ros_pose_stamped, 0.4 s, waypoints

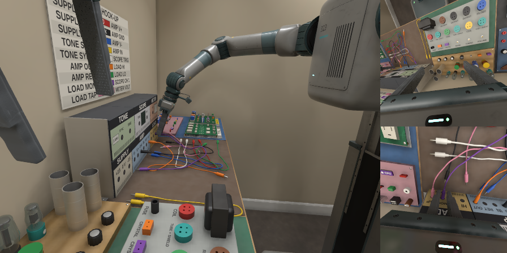R 677 -339 57, 30 0 -95, 1 100 0, 20. L 617 384 314, 3 -33 -94, 9 94 -33, 128. Base. Camera 463 610 367, 6 -96 -28, -100 -8 3
right_pose: {position: {x: 0.6768, y: -0.3386, z: 0.0570}, orientation: {x: 0.006, y: 0.988, z: -0.001, w: 0.152}}
right_gripper: {position: 0.0203}
left_pose: {position: {x: 0.6168, y: 0.3838, z: 0.3138}, orientation: {x: 0.040, y: 0.985, z: -0.166, w: 0.020}}
left_gripper: {position: 0.1280}
base: {forward: 0.0000, left: 0.0000, turn_left: 0.000}

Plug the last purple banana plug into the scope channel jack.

right_pose: {position: {x: 0.6627, y: -0.2823, z: 0.0850}, orientation: {x: -0.013, y: 0.988, z: 0.003, w: 0.153}}
left_pose: {position: {x: 0.6160, y: 0.3835, z: 0.3143}, orientation: {x: 0.040, y: 0.985, z: -0.166, w: 0.020}}
